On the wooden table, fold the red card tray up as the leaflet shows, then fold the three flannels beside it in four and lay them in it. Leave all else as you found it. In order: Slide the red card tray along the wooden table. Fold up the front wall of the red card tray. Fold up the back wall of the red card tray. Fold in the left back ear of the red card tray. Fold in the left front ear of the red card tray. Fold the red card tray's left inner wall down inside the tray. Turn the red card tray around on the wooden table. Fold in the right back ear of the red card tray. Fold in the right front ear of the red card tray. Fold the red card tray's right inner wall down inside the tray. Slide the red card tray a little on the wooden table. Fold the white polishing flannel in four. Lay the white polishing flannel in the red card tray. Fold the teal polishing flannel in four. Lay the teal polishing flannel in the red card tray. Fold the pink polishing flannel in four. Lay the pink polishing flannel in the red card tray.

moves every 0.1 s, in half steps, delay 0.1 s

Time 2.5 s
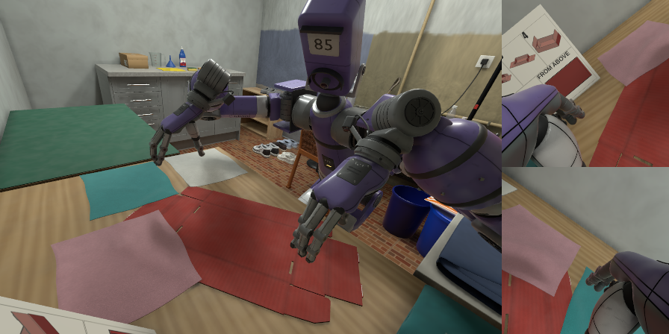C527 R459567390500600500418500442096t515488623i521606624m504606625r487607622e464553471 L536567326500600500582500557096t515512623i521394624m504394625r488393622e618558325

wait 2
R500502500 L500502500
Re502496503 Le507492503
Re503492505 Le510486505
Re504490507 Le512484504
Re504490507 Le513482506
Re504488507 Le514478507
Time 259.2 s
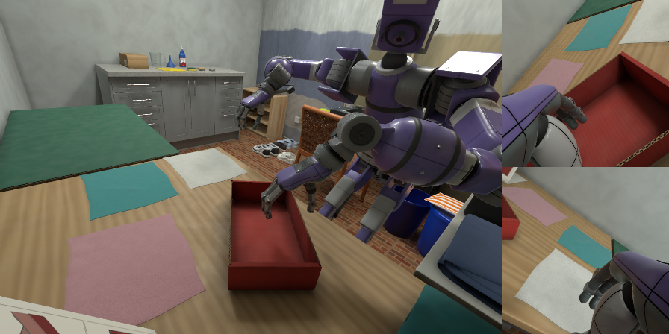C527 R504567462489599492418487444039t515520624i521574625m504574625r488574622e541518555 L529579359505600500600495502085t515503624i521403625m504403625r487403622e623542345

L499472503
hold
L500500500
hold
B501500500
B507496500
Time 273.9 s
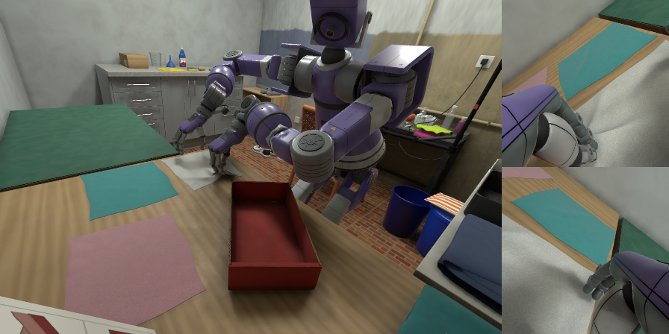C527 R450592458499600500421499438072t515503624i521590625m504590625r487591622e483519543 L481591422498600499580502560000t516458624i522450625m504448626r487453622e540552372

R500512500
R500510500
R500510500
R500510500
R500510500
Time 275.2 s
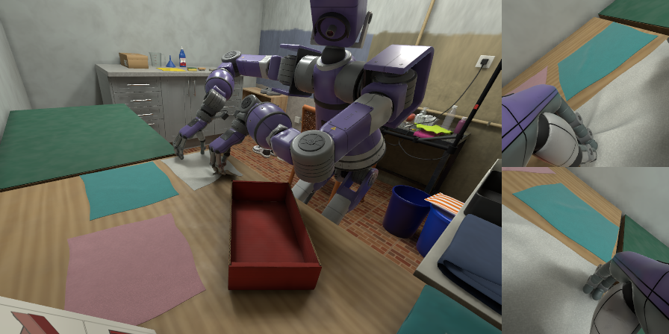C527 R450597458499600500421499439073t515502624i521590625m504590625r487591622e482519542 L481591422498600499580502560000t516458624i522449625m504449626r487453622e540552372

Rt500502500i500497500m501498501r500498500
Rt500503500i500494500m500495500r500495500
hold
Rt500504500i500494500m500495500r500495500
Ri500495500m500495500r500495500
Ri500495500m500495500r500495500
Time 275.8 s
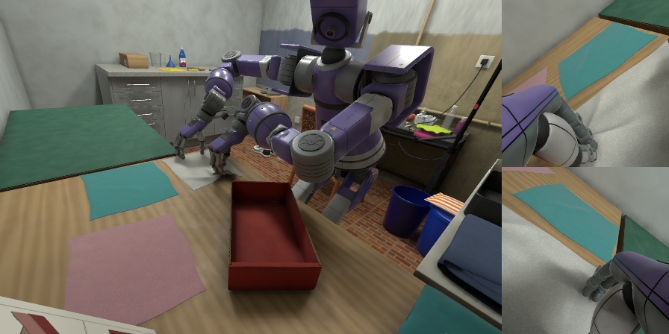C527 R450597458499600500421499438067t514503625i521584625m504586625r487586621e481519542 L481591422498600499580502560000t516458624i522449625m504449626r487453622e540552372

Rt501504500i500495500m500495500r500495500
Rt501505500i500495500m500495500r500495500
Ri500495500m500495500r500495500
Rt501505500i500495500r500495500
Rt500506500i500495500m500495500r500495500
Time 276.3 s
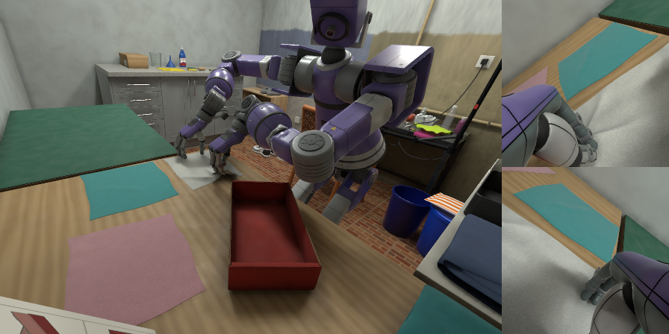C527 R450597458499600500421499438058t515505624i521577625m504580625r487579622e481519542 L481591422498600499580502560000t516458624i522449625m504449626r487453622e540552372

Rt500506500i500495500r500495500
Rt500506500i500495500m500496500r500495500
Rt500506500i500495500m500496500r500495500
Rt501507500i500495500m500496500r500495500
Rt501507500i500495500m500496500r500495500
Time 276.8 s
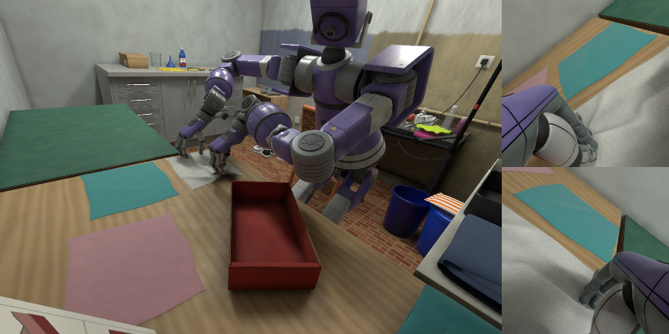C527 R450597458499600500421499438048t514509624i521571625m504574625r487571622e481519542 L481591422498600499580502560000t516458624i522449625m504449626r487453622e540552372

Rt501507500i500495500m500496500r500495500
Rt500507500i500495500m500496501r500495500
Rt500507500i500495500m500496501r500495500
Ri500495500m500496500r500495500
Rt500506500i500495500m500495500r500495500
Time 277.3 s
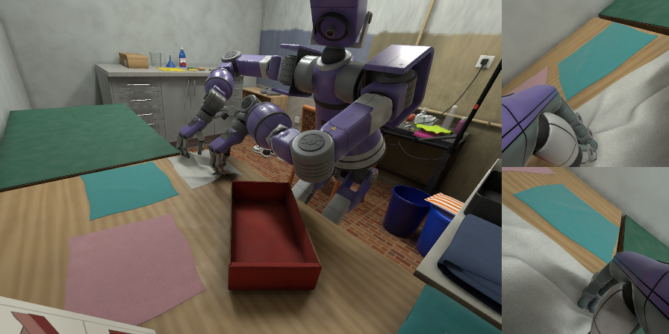C527 R450597458499600500421499438035t515516624i521564626m504568625r487563622e481519542 L481591422498600499580502560000t516458624i522449625m504449626r487453622e540552372

Rt500506500i500494500m500495500r500495500
Rt500507500i500494500m500495500r500495500
Rt500507500i500494500m500495500r500495500
Rt501507500i500494500m500495500r500495500
Rt501507500i500494500m500495500r500495500
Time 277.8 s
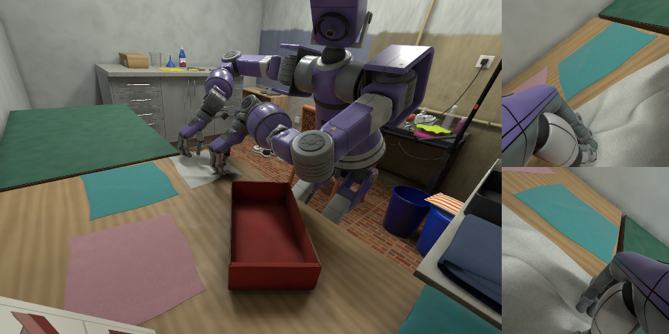C527 R450597458499600500421499438022t514521624i521556626m504561625r487556622e481519542 L481591422498600499580502560000t516458624i522449625m504449626r487453622e540552372

Rt501508500i500493499m500495500r500495500
Rt501508500i500493498m500495500r500494500
Rt500509500m500495500
Rt500504499m500495500
Rm500495500
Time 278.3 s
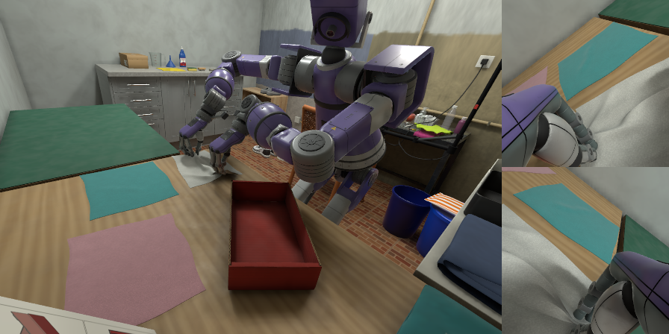C527 R450596458499600500421499438007t515528625i521547624m504553625r487548622e482519542 L481591422498600499580502560000t516458624i522449625m504449626r487453622e540552372

Rt501504499i500501500m500497500
Rt501512498i500499500m500499499
Rt502518496i500495498m500499498
Rt502522494i499492497m501497498
Ri499491496
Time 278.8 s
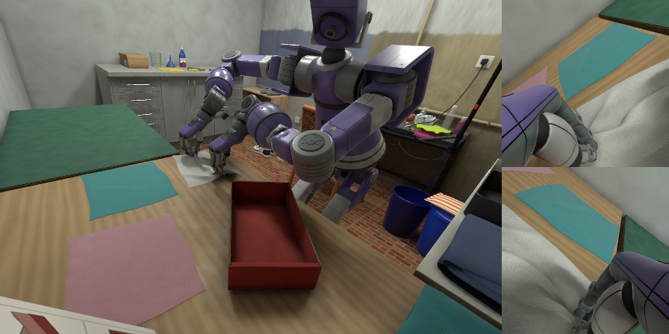C527 R450597458499600500421499438002t514532625i521548625m504550625r487547622e481519542 L481591422498600499580502560000t516458624i522449625m504449626r487453622e540552372

hold
Rt502520494i499490496m500495498
hold
hold
Rt502521493i498489495m500494497
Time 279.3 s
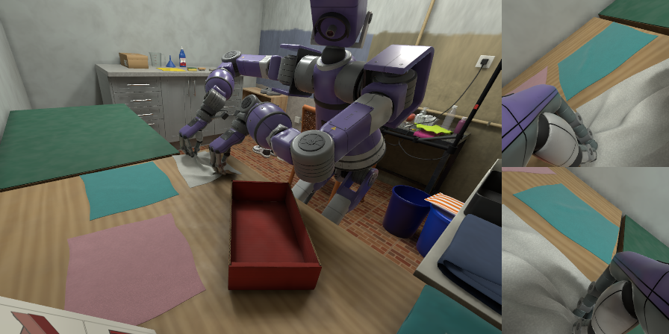C527 R450597458499600500421499438000t515534625i522548625m504550625r487547622e482519542 L481591422498600499580502560000t516458624i522449625m504449626r487453622e540552372

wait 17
Rt502517495i498492497m501497499r500503501
Rt501499499i500511502m500514502r499513502
Rt500477501i501534503m500534502r498537502
Rt500468499i500540501m500539500r499537500
Rt500464499i499536498m501533499r500531498
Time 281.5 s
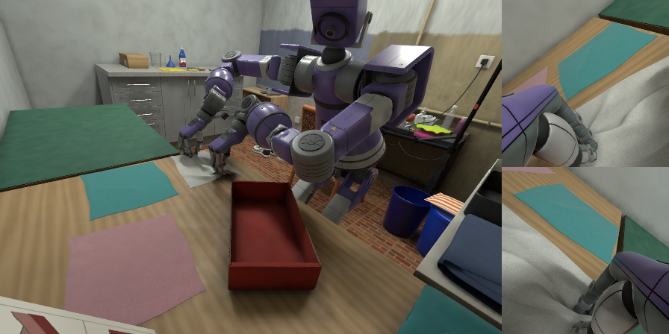C527 R450596458499600500421499438024t515525625i522562628m504567627r486570625e482519542 L481591422498600499580502560000t516458624i522449625m504449626r487453622e540552372

Ri497528494m501525496r502514497
Rt500494499i497522492m500508498r502507498
Ri498514495m500503500
Rt500503500i501500500m500497501
Ri502493504m500497502r500501500
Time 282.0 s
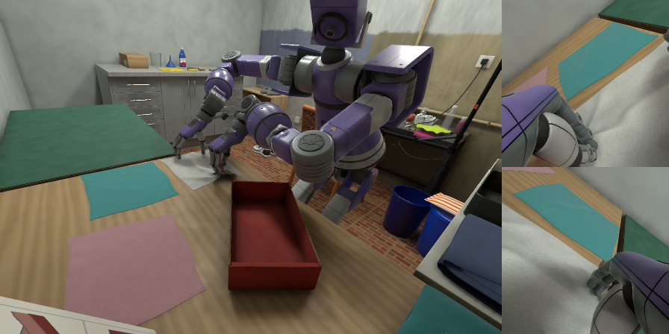C527 R450597458499600500421499438085t515499624i519601621m504596624r488592621e481519542 L481591422498600499580502560000t516458624i522449625m504449626r487453622e540552372

Rt500503501i501492504m500496501
Rt500503501i500495502m500495501
hold
Rt500503500i500499500m500496501
Rm500496501
hold
Rm499496500
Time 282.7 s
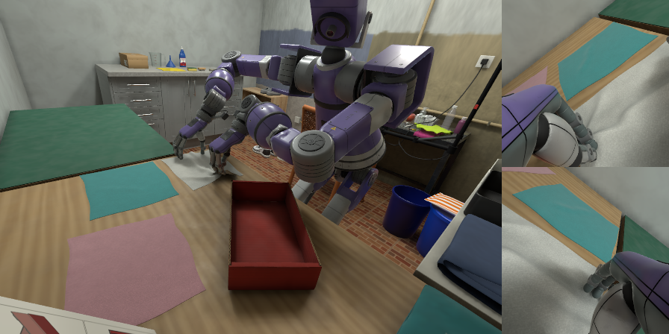C527 R450597458498600499421498438076t515502624i521592625m504593626r488593621e482519542 L481591422498600499580502560000t516458624i522449625m504449626r487453622e540552372

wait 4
Rt501501501m500499501
hold
Rm501500501
hold
Rt501500500
hold
Rm500501500
hold
Rt501499500
Rm500501500
Rt501499499
Rm500502500
hold
Rt500499500
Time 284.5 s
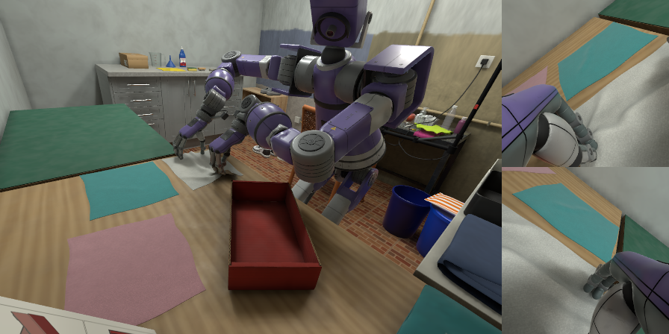C527 R450597458499600500421499438075t515502624i521592625m504591625r488593621e481519542 L481591422498600499580502560000t516458624i522449625m504449626r487453622e540552372

hold
hold
R501498502t500498500
R501492502m501502501
R500488500t500499500
R500488500t500501500m500499500
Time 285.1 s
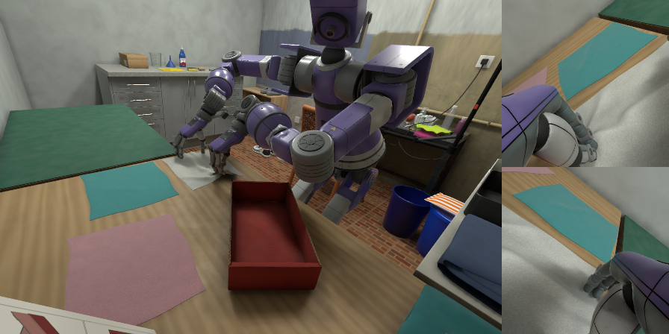C527 R450596458499600500421499438078t515500624i521592625m504593626r488593621e482519542 L481592422498600499580502560000t516458624i522449625m504449626r487453622e540552372

hold
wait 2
Rt500504500i500496500m500497500r500497500
Rt500510500i500491500m500492500r500491500
Rt500513500i500487500m500488500r500488500
Rt500513500i500487500m500488500r500488500
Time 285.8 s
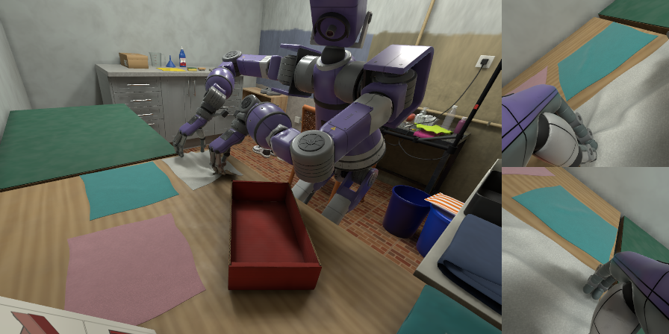C527 R450595458499600500421499438069t515505624i521588625m504589625r488590621e482519543 L481591422498600499580502560000t516458624i522449625m504449626r487453622e540552372

Rt500512500i500488500m500488500r500488500
Rt500502500i500499500m500499500r500494500
Rt500507499i500496499m500498499r500495500
Rt500501500i500498500m500497500
Rt500503500
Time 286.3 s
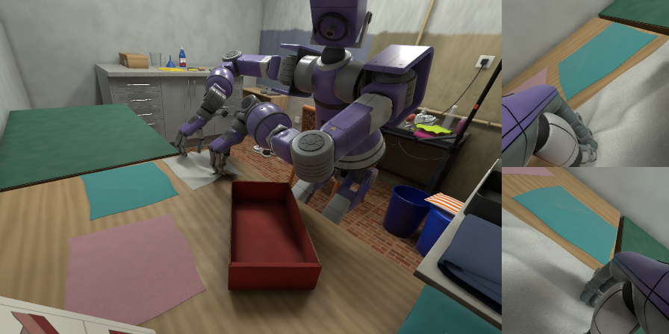C527 R450595458499600500421499438044t515518624i521576625m504578625r488575621e482519543 L481591422498600499580502560000t516458624i522449625m504449626r487453622e540552372

Rt500499500i500501500m500500501
Rt500508499i500497499m500499499
Rt500501500i500499500m500499499
Rt500504500i500498500m500497499
Rt501508499i500495500m500495500
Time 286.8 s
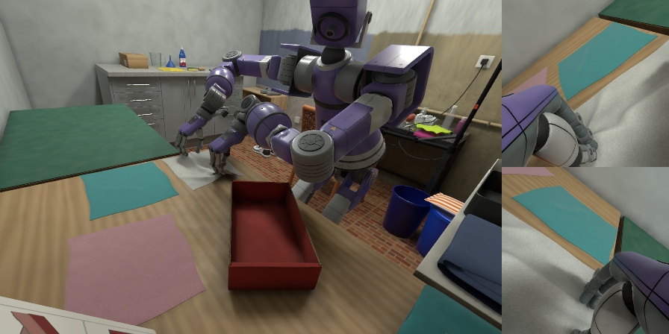C527 R450595458499600500421499438033t515524624i521572624m504574625r488573621e482519543 L481592422498600499580502560000t516458624i522449625m504449626r487453622e540552372

Rt500498501i500500501m500499501
hold
Rt499493501
Rm500501500
hold
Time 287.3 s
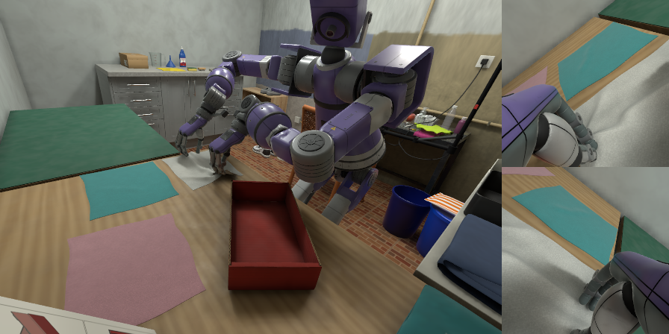C527 R450595458499600500421499438034t515523625i521571626m504572626r488573621e482519543 L481592422498600499580502560000t516458624i522449625m504449626r487453622e540552372

hold
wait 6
R500508500
R503514501
R503514501
R500512500
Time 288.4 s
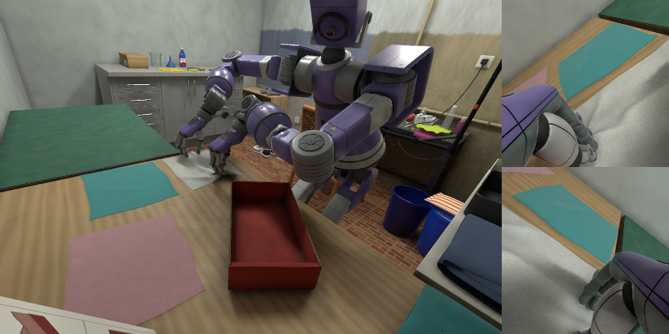C527 R450596458499600500421499438036t515521624i521572626m504572625r488573621e482519542 L481592422498600499580502560000t516458624i522449625m504449626r487453622e540552372

hold
Ri501501500
hold
Rt501501500i501502499m500501500
Rt501503500i500496500m500498500r500497500
Rt500505500i500495500m500495500r500495500
Ri500496500
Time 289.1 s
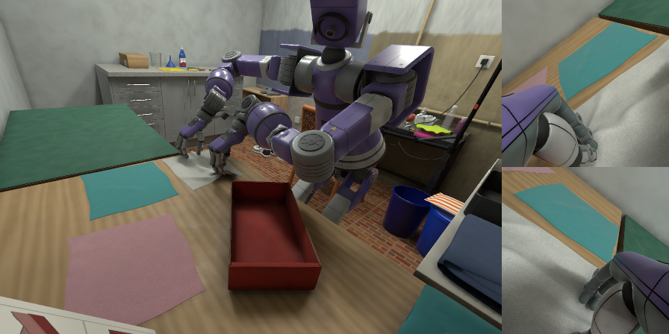C527 R450597458499600500421499438035t515521624i521570625m504571625r488572621e482519542 L481591422498600499580502560000t516458624i522449625m504449626r487453622e540552372

Rt500505500i500494500m500495500r500495500
Rt501505500i500495500m500495500r500495500
Rt501505500i500495500m500495500r500495500
Rt501506500i500494500m500495500r500495500
Rt501506500i500494500m500495500r500495500
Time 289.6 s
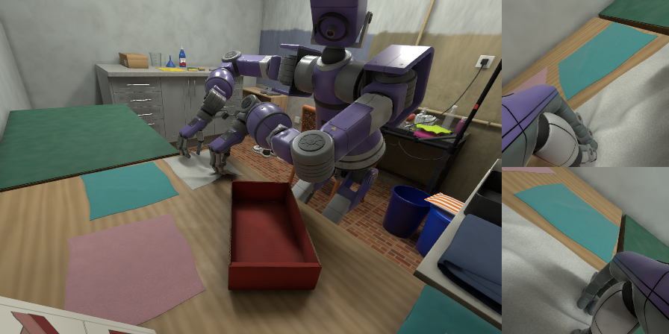C527 R450597458499600500421499438025t514524625i521564626m504564625r488565621e482519542 L481591422498600499580502560000t516458624i522449625m504449626r487453622e540552372

Rt501506500i500494500m500495500r500495500
Rt500507500i500494500m500495500r500495500
Rt500507500i500494500m500495500r500495500
Rt500508500i500494500m500495500r500495500
Rt501508499i500493499m500495500r500495500
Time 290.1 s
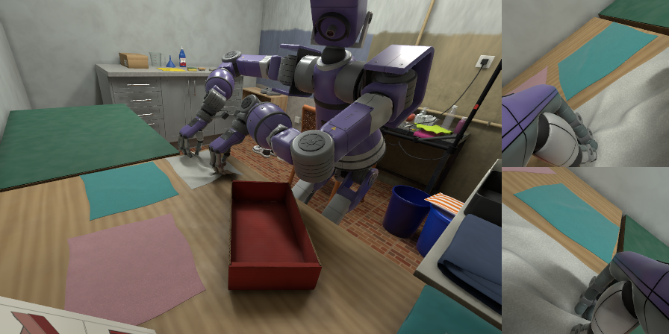C527 R450596458499600500421499438011t514530625i521555626m504556625r488557622e482519542 L481591422498600499580502560000t516458624i522449625m504449626r487453622e540552372

Rt501503499i500493498m500495500r500495500
Rm500495500r500495500
Rm500495500r500495500
Rt501508498m500499499r500496500
Rt501515496i499495498m500499498
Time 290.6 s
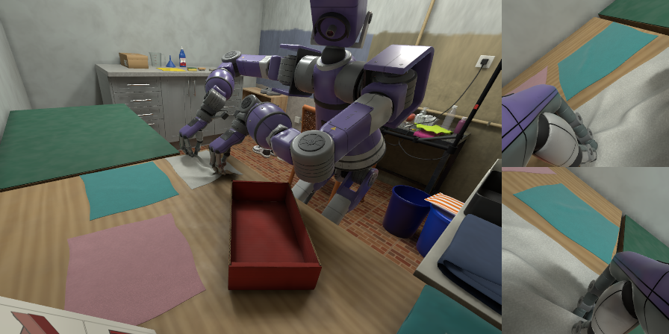C527 R450597458499600500421499438003t515532625i522549625m504550626r488550622e482519542 L481591422498600499580502560000t516458624i522449625m504449626r487453622e540552372

Rt502521493i498491496m500497497
Rt502520493
hold
Rt503519494
hold
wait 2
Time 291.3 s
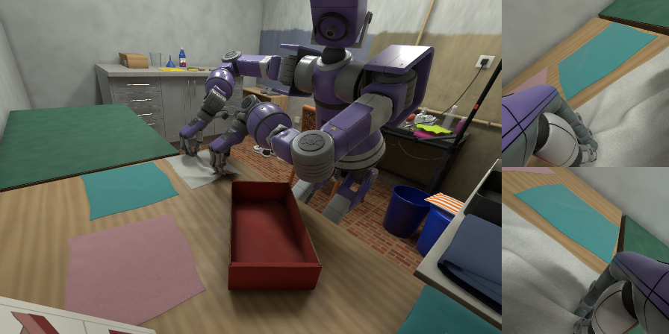C527 R450597458499600500421499438000t514535624i520549625m504551625r488547622e482519542 L481591422498600499580502560000t516458624i522449625m504449626r487453622e540552372

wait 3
R499500503 L500498500
R499492503 L497494499
R499486498 L497494499
R499482498i500490496 L499494498
R500480500 L499494498
R500480500 L499492498
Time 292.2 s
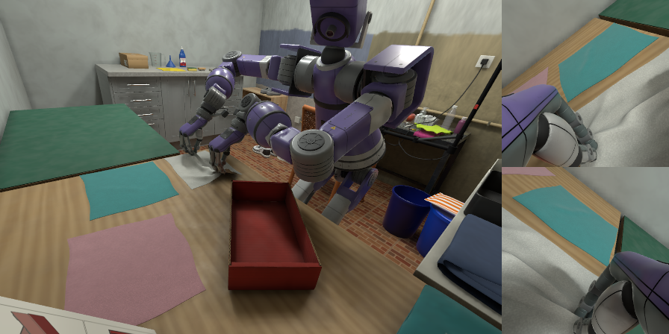C527 R450594458499600500421499438000t514536624i520549625m504551625r488547622e482519543 L481590421498600499580502560000t516458624i522449625m504449626r487453622e539552372

R500482500 L499492498
R500482500 L499492498
R499482498t502518494 L498488497
R499480498 L498484497
R497478499m501495498 L497480495e495482496
